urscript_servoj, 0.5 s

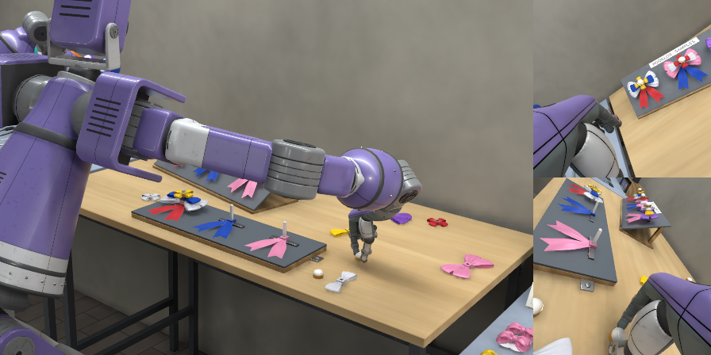R joints 96 82 -81 75 129 -64 -81, 456 -462 31, 0 0 -100, 50 86 0, 7, tips 15 31 124, 15 63 125, 6 44 68, -10 41 60. L joints 27 72 43 129 80 -99 26, 388 381 249, 0 0 -100, -100 0 0, 96, tips 15 12 123, 21 -106 124, 4 -106 125, -13 -107 122. Torso joints 368. Base. Camera -835 -1191 690, 75 58 -32, 62 -79 3
servoj([1.6739, 1.4291, -1.4093, 1.3117, 2.2507, -1.1107, -1.4185]) # right
rq_move(235) # right
set_thumb([0.015, 0.031, 0.124]) # right
set_index([0.015, 0.063, 0.125]) # right
set_middle([0.006, 0.044, 0.068]) # right
set_ring([-0.010, 0.041, 0.060]) # right
servoj([0.4673, 1.2518, 0.7533, 2.2541, 1.3911, -1.7291, 0.4540]) # left
rq_move(0) # left
set_thumb([0.015, 0.012, 0.123]) # left
set_index([0.021, -0.106, 0.124]) # left
set_middle([0.004, -0.106, 0.125]) # left
set_ring([-0.013, -0.107, 0.122]) # left
set_torso([0.368])
set_base([0.000, 0.000, 0.0000])

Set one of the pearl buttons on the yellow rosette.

servoj([1.7451, 1.4973, -1.3137, 1.7287, 2.0576, -1.0568, -0.9809]) # right
rq_move(255) # right
set_thumb([0.015, 0.036, 0.123]) # right
set_index([0.015, 0.059, 0.124]) # right
set_middle([0.006, 0.044, 0.067]) # right
